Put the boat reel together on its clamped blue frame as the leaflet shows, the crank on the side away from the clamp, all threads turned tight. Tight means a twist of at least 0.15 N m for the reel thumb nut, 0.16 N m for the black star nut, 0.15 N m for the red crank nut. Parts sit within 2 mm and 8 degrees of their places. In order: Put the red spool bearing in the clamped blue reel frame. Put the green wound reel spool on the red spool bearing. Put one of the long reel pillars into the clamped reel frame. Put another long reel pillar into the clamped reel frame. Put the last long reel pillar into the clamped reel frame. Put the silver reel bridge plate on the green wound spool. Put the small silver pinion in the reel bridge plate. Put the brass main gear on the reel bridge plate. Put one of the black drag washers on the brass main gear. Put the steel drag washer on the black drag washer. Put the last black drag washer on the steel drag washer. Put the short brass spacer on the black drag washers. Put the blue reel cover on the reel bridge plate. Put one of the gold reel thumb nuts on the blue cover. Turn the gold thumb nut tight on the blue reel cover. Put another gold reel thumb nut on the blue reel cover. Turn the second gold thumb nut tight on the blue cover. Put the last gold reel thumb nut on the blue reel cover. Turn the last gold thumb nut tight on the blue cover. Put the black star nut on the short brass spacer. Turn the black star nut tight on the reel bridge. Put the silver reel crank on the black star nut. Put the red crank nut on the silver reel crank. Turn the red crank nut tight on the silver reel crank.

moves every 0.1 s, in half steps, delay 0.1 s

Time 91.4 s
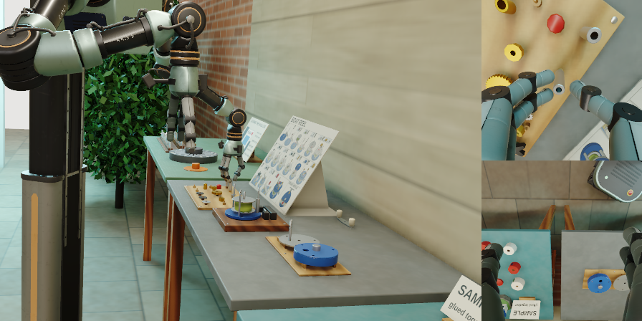C510 R473542537503600500469501595126t500425646i512574647m488574647e397506521 L497612789500600500575500566016t500517646i512484647m488484647e436509765

Lt500495500i500505500m500506500
Lt500495500i500505500m500506500
Lt500495500i500505500m500506500
Lt500499499i500501499m500502499
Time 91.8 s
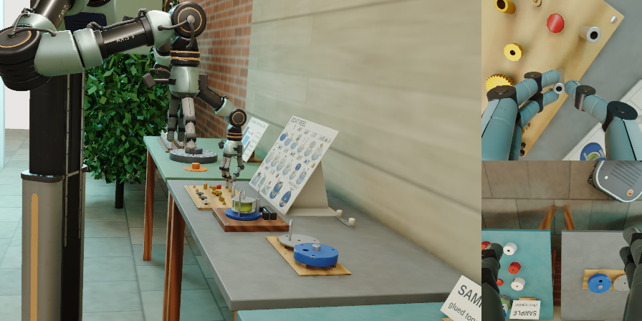C510 R473542537503600500470501595126t500425646i512574647m488574647e397506521 L497612789500600500575500566004t500511646i512490647m488490647e436509765

Lt500496498i500503498m500503498
Lt500495497
Lt500494498i500504499m500503499
hold
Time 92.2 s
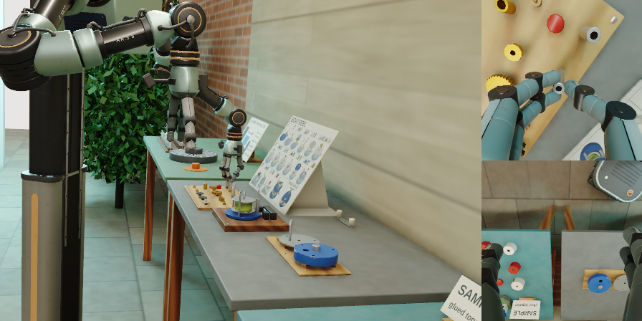C510 R473542537503600500470501595126t500425646i512574647m488574647e397506521 L497612789500600500575500566001t500510645i512490646m488493646e436509765

Li500505498
Lt500496499i500506498
hold
hold
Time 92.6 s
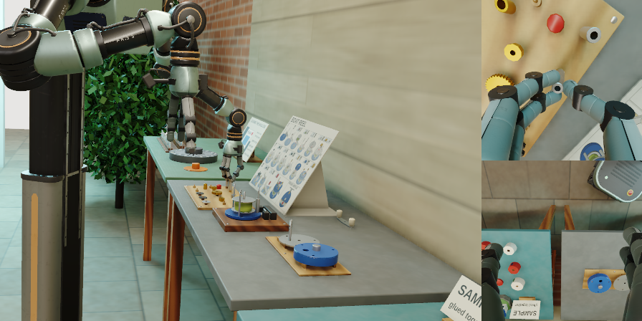C510 R473542537503600500470501595126t500425646i512574647m488574647e397506521 L497612789500600500575500566000t500509645i512490647m488493647e436509765

L498484501
L498470494
L501462463
L501460426
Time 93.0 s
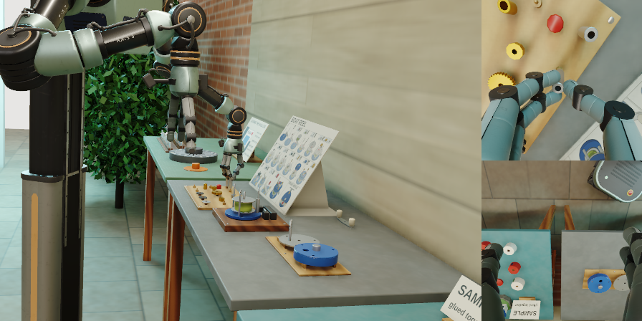C510 R473542537503600500470501595126t500425646i512574647m488574647e397506521 L497610788500600500575500566000t500509646i512490647m488493647e435506767

L502460402
L503462391
L506462384
L505462387498502501500
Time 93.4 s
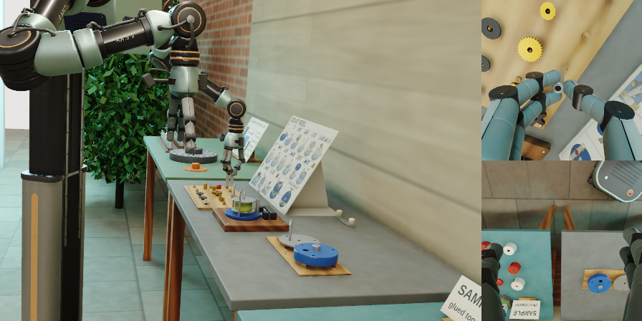C510 R473542537503600500469501595126t500425646i512574647m488574647e397506521 L498602770500600500575500566000t500509646i512491647m488493647e431501771

L504460385
L504462388
L504462385
L506462384
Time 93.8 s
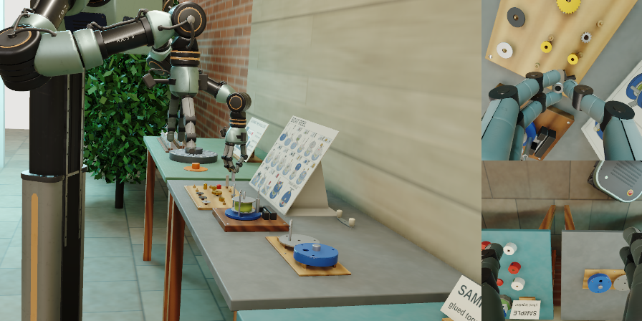C510 R473542537503600500470501595126t500425646i512574647m488574647e397506521 L500594747500600500576500565000t500509646i512491647m488493647e429506768

L506462384500502500500
L506462384
L505468387
L503478391
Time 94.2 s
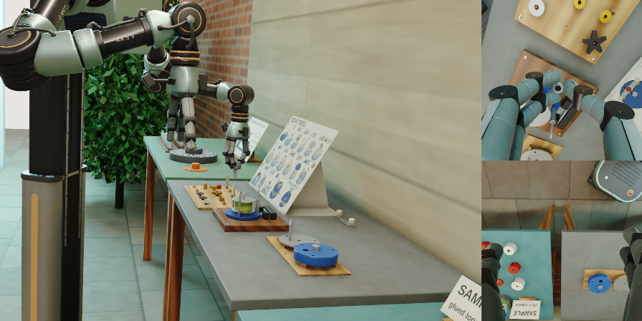C510 R473542537503600500469501595126t500425646i512574647m488574647e397506521 L501587723500600500576500564000t500509646i512491647m488493647e428522753

L502490411
L502496436
L500500469
hold
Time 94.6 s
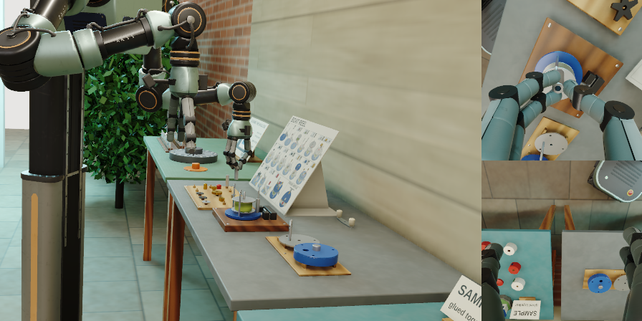C510 R473542537503600500470501595126t500425646i512574647m488574647e397506521 L502584704500600500576500564000t500509646i512491647m488493647e427535729

hold
hold
hold
hold
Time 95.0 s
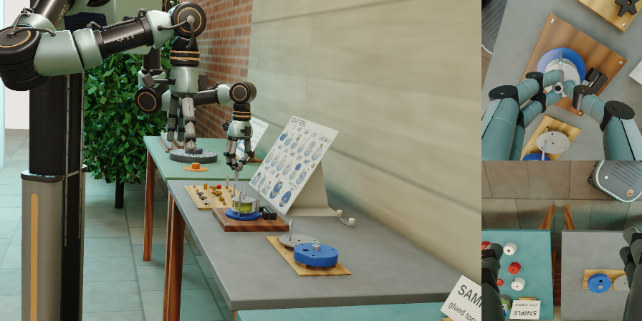C510 R473542537503600500470501595126t500425646i512574647m488574647e397506521 L502584703500600500577500564000t500509646i512491647m488493647e427536727

L497506505500500503500t500496498m500501500
L493514511502500506500
L495520509
L495524504
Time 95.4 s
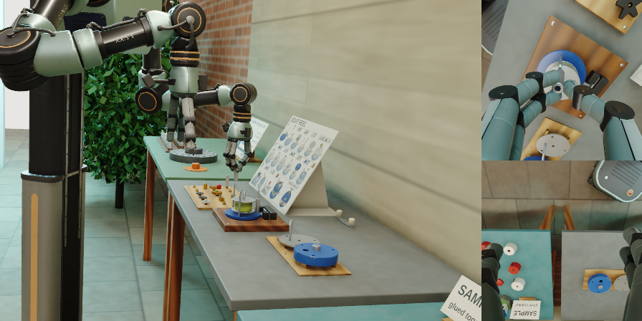C510 R473542537503600500470501595126t500425646i512574647m488574647e397506521 L502585704498600501577501564000t500509646i512490647m488493647e428536727

L497538503
L497552503
L497564500
L497564500
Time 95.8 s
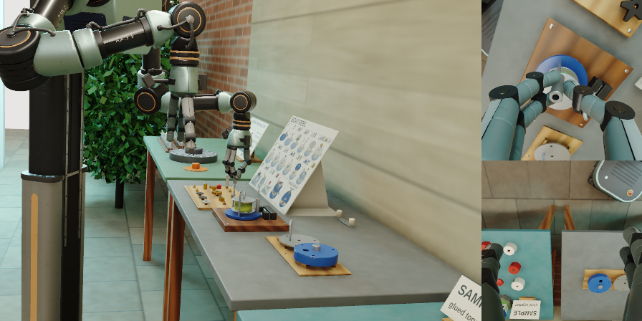C510 R473542537503600500470501595126t500425646i512574647m488574647e397506521 L502593704497600501577502564000t500509645i512491647m488494647e427536725

L498556501
L498540501
L498522501
hold
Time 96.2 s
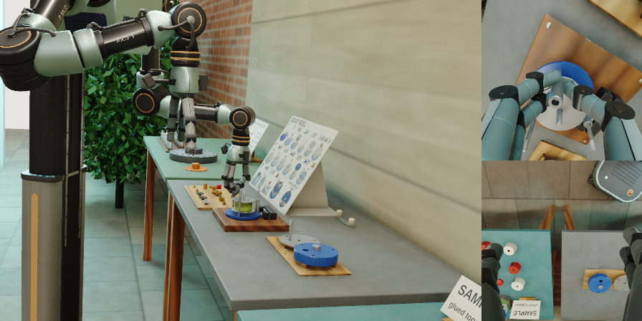C510 R473542537503600500470501595126t500425646i512574647m488574647e397506521 L502604704497600501576502564000t500509645i512491647m488493647e426537722

hold
hold
Lt500497499i500503499
Lt500499500i500501500
